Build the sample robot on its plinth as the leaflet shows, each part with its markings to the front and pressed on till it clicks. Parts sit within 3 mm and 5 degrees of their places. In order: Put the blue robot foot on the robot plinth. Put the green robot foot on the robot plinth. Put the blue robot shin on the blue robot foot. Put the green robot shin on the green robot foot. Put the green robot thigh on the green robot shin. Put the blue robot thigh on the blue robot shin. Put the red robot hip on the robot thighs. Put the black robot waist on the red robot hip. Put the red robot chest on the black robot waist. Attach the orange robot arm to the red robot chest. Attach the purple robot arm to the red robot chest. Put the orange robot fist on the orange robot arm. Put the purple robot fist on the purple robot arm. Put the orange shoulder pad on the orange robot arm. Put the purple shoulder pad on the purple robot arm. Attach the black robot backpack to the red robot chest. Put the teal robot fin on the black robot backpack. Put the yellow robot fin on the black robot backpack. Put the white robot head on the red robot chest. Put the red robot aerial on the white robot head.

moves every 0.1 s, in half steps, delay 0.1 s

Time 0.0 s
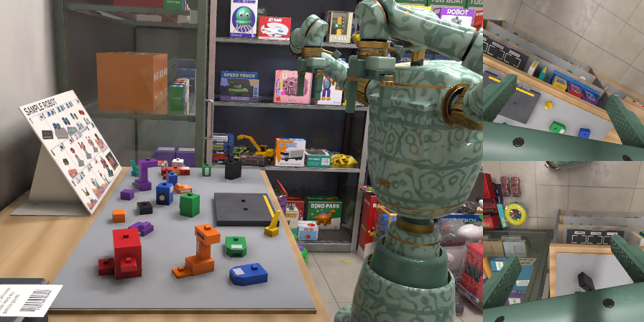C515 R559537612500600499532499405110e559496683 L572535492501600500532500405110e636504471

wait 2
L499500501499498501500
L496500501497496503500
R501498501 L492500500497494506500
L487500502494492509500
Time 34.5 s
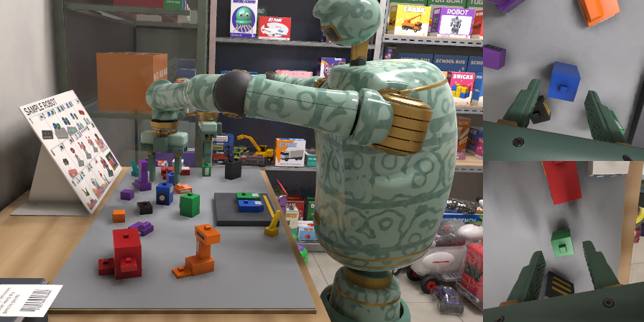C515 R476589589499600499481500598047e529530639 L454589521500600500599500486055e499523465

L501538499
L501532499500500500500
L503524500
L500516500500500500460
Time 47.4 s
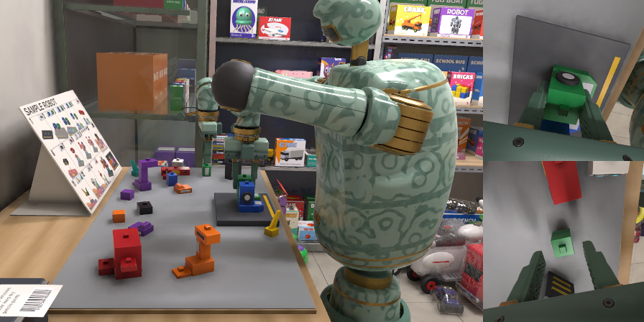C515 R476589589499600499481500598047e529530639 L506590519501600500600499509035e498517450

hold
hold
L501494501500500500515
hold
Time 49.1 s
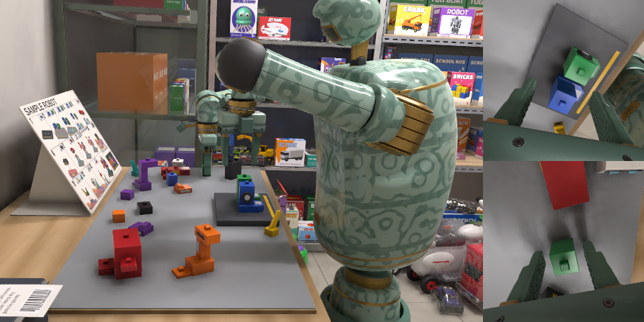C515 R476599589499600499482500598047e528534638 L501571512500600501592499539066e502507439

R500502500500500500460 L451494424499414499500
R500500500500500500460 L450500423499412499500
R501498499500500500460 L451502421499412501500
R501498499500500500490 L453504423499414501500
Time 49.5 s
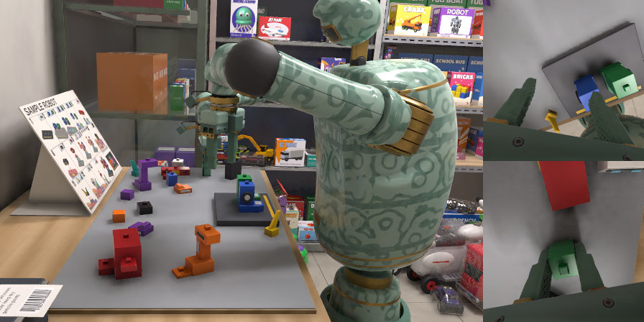C515 R476600589499600499482500598027e528534638 L490569495501600501549498587066e505508424

R500498500500500500490 L453508423499414499500
R500500500500500500490 L451512424499416499500
L451516424499414501500
L451518424499414501500
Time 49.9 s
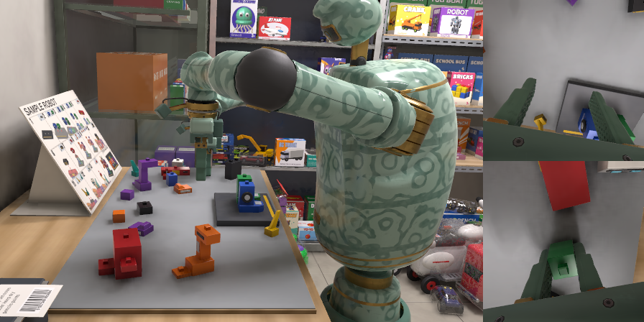C515 R476600589499600499482501598027e528534638 L479571477501600501484499599066e510512412

L451518424497414500500
L453520423499414499500
L450520423500414500500
L451518424499416501500
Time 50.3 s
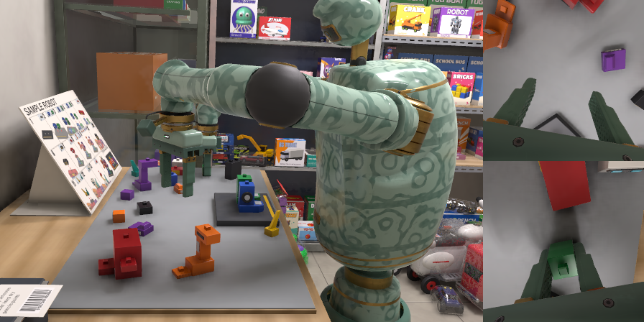C515 R476600589499600499482501598027e528534638 L469575460501600501426500567066e514517404

L453518423499414501500
L454518427499418501500
L456518431500422500500
L463518444499434501500
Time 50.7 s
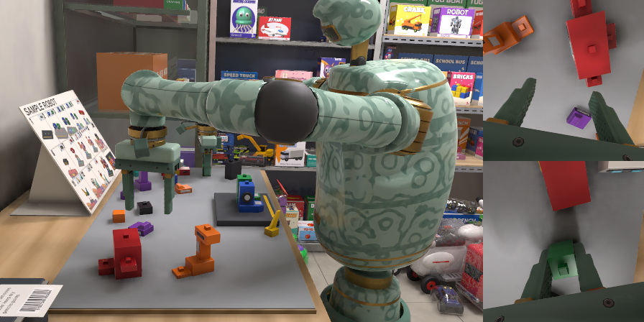C515 R476600589499600499482501598027e528534638 L458579443501600501400501508066e516522400

L473514459499454501500
L486508477499474501500
L494504492499488501500
hold
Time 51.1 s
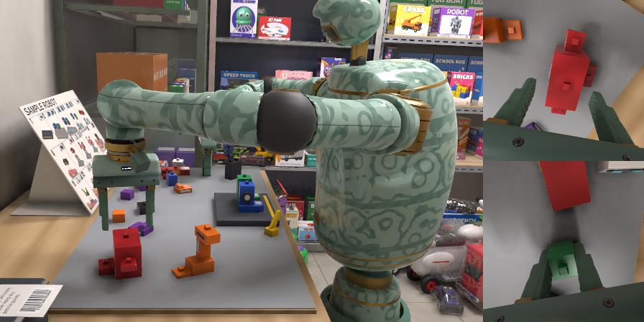C515 R476600589499600499482501598027e528534638 L452583433501600500405501470066e516525400

L500500500500500500500
hold
hold
R503494500
R501486499500498500500
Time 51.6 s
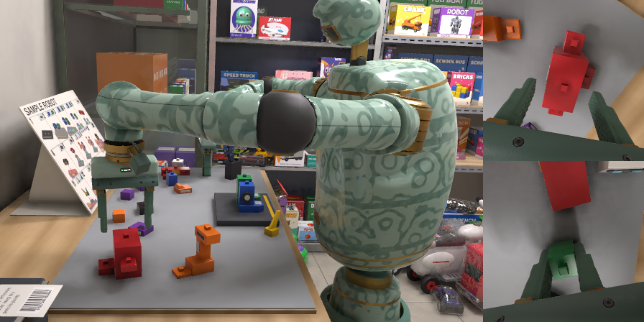C515 R476600589499600499482501598027e528534638 L451583433501600500405501468066e515525400

R506476489500492500500
R511466474500486500500
R521458453500472500500
R531452429499458499500
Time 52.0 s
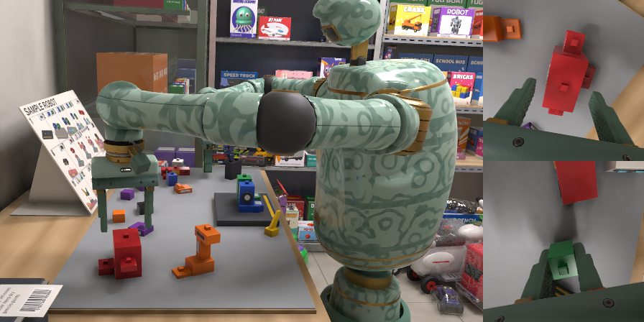C515 R477595586499600499476500597027e528533638 L451583433501600500405501468066e515525400

R539450409499446499500
R543450399500440500500
R545450398500438500500e440466447
R546452394499436499500e437462438
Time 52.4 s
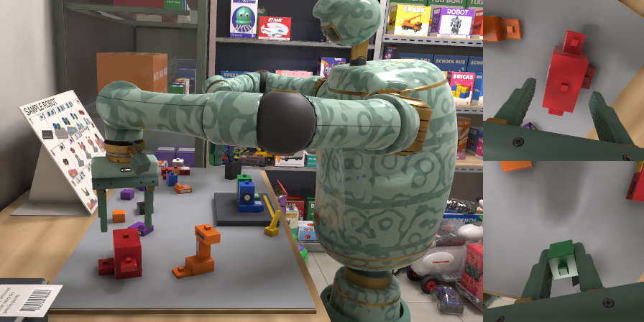C515 R485584567499600500441500580027e519528632 L451583433501600500405501468066e515525400

R546456394499436499500
R546462396499438499500
R546472396499438499500
R545482395499438499500
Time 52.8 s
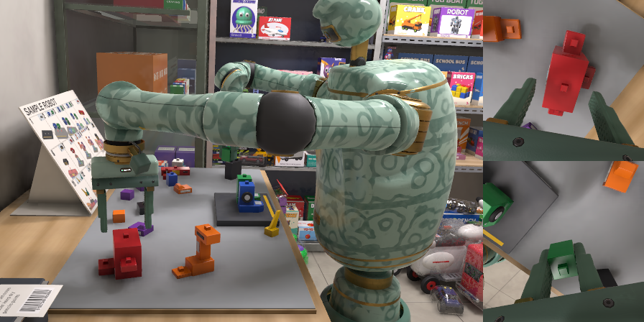C515 R496575545499600500410499543027e505520616 L451583433501600500405501468066e515525400

R540492405499442499500
R533498418499450499500
R524504442497466500500
R517508463497480500500
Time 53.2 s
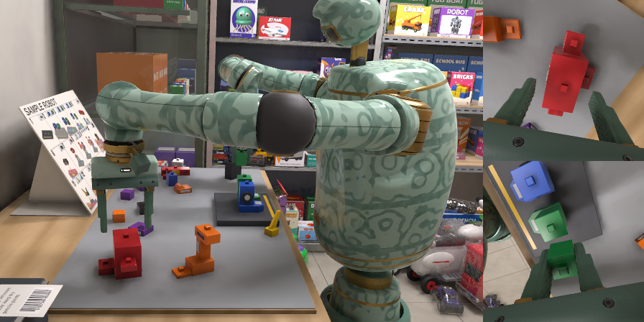C515 R504573524500600501400500501027e495517595 L451583433501600500405501468066e515525400

R507510484
R501510496499498499500
R501506499
hold
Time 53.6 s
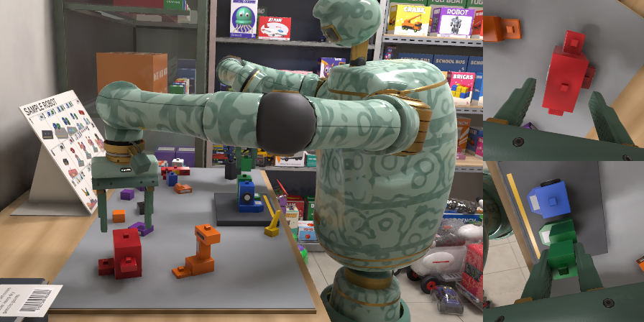C515 R506575519500600500400500491027e494518590 L451583433500600500405501469066e515525400

R501500501
hold
hold
hold
R500504500
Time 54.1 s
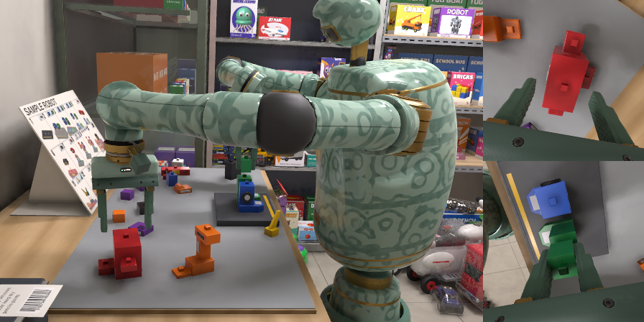C515 R506575519500600500400500491027e494518591 L451583433500600500405501468066e515525400

R500508500
R500510500
R500508500
R501506501
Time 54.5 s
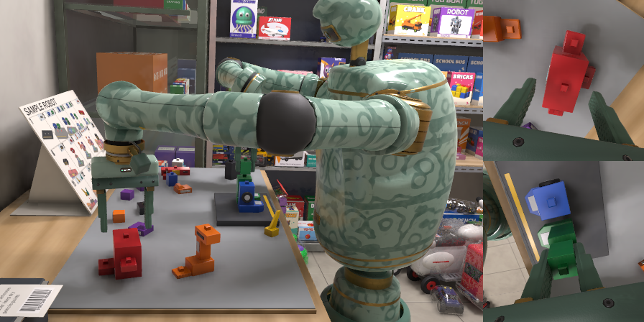C515 R506577519500600500400500492027e493519590 L451583433500600500405501468066e515525400

R501506501
R501506501
hold
R501506501500498500500
hold
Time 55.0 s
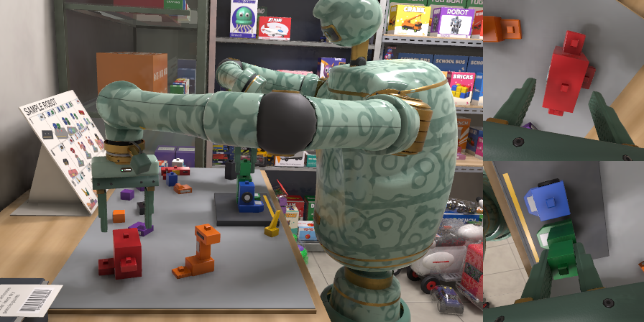C515 R506577519500600499400500492027e493519591 L451583433500600500405500468066e515525400

R501506501500500500500
R501502501
R501500501
R501502501
R501506501
hold
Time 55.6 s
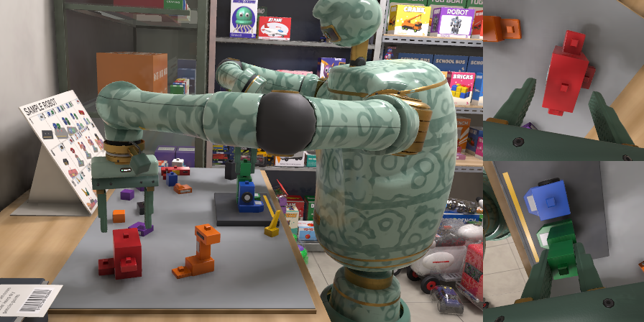C515 R506578520500600500400500491027e493519591 L451583433500600500405501469066e515525400

hold
hold
hold
R501506499
R501514499
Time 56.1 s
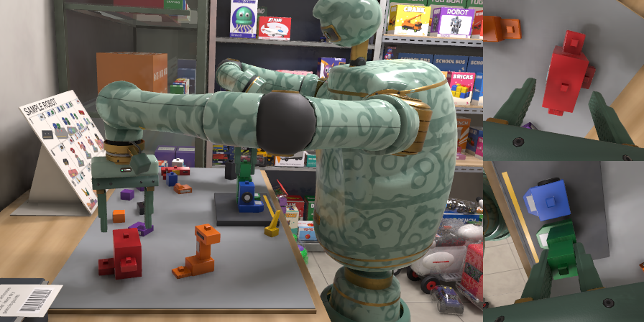C515 R506578520500600500400500491027e493520591 L451583433500600500405501468066e515525400

R501512499
hold
R501502499
R501494499
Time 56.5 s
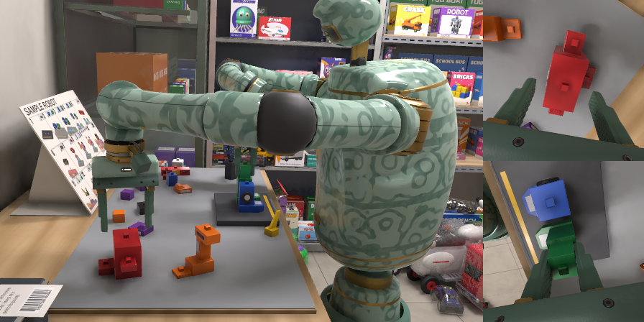C515 R506579520499600500400499491027e493520590 L451583433500600500405500468066e515525400

R501492499
hold
hold
hold
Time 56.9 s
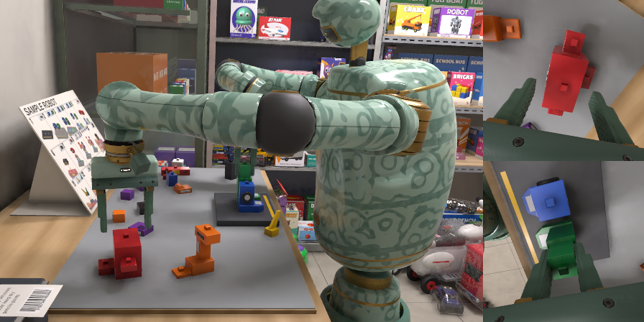C515 R506579520500600500400500491027e493520590 L451583433501600500405501468066e515525400

R501492499500500500514
hold
hold
hold
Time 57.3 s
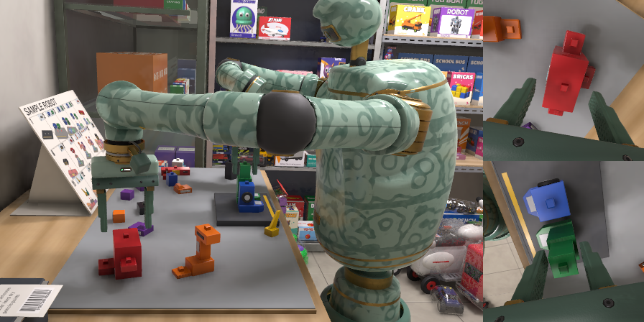C515 R506578519500600500400500491041e493519590 L451583433500600500405500468066e515525400

hold
hold
R503500500
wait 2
R501490501
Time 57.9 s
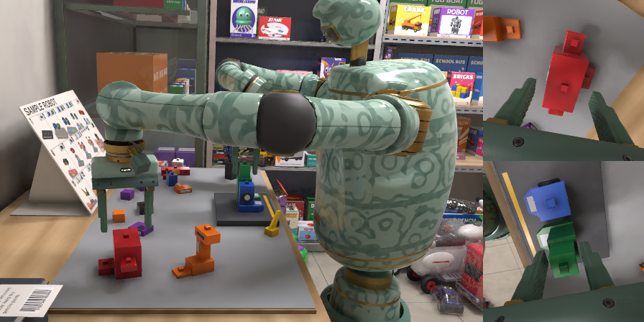C515 R506578519500600500400500491041e493520590 L451583433500600500405501468066e515525400

R501478501
R499460501500502500500
R493446507500506500500
R476444519500516500500
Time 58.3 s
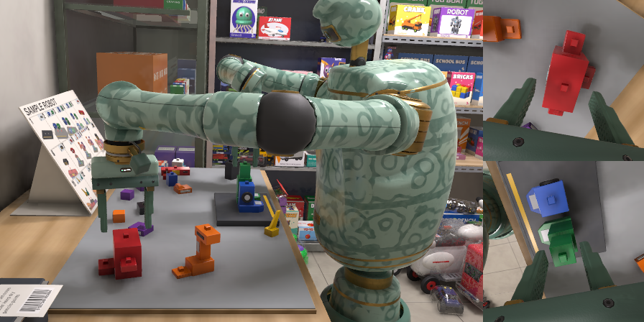C515 R506572520500600500400500492041e494517591 L451583433500600500405501468066e515525400

R458452534500528500506
R437472550500542500500
R418492563500552500500
R409510570500560500500
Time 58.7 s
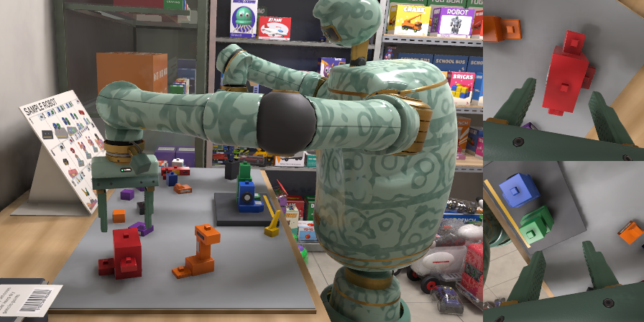C515 R494563528500600499402500518047e498512599 L451583433500600500405501468066e515525400

R406526573501564501500
R404542574501562501500
R404556574501562501500
R406566573501562501500
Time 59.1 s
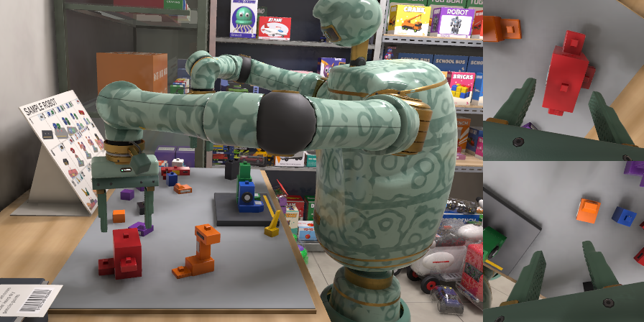C515 R473570544500600499421501561047e502517610 L451583433500600500405500468066e515525400

R413568568501558501500
R430564557501548501500
R447554543501536501500
R469538523500520503500
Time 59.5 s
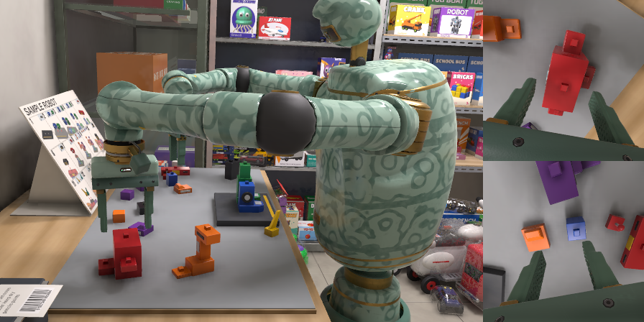C515 R455584558501600498451502587047e502525613 L451583433500600500405500468066e515525400

R487524507500508503500
hold
R500502500
hold
